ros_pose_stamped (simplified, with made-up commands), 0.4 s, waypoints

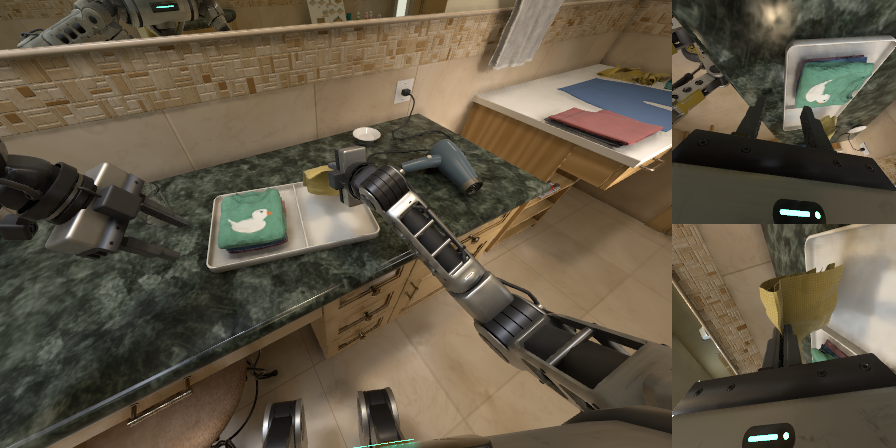R 582 -52 142, 87 30 -39, -38 -8 -92, 3. L 382 231 167, 21 -41 -89, 97 -3 25, 49. Base. Head -6 48. Camera 119 -8 462, 67 -7 -74, -10 -99 0
right_pose: {position: {x: 0.5822, y: -0.0519, z: 0.1424}, orientation: {x: -0.666, y: 0.500, z: -0.314, w: 0.457}}
right_gripper: {position: 0.0027}
left_pose: {position: {x: 0.3817, y: 0.2308, z: 0.1669}, orientation: {x: 0.714, y: 0.659, z: -0.061, w: 0.229}}
left_gripper: {position: 0.0490}
base: {forward: 0.0000, left: 0.0000, turn_left: 0.000}
head: {pan: -0.104, tilt: 0.836}

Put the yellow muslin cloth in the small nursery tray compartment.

right_pose: {position: {x: 0.6383, y: -0.0414, z: 0.1297}, orientation: {x: -0.651, y: 0.483, z: -0.337, w: 0.480}}
right_gripper: {position: 0.0000}
